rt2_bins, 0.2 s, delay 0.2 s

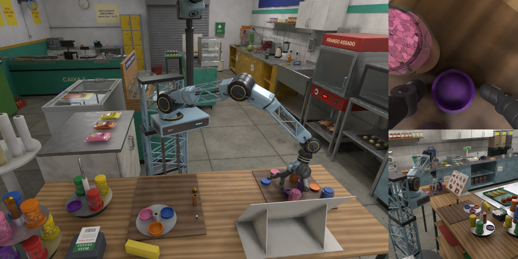R 761 396 35, 6 -34 -94, -98 -19 0, 66, tips 0 -46 176, 30 125 157, 0 44 178, -30 125 157. Base. Camera 1375 -521 899, -79 42 -45, 47 88 0

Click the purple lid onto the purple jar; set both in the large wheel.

0 128 128 127 128 128 128 144 128 128 128 128 128 128 128 128 128 128 128 128 128 128 128
